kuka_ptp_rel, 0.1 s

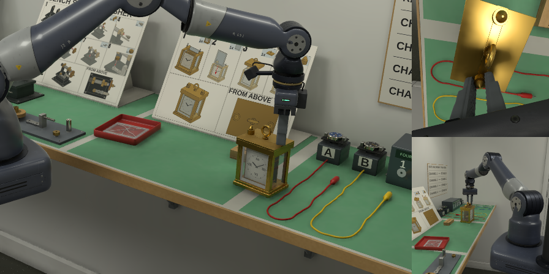R joints 37 63 37 0 79 13, 566 -389 137, 0 0 -100, 77 64 0, 16. Torso joints 587. Camera -561 -1279 697, 66 66 -37, 72 -69 6

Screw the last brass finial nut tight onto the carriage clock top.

PTP_REL {A1 0.02, A2 0.05, A3 -0.08, A4 0.01, A5 0.08, A6 11.78}
GRIP(0.0)
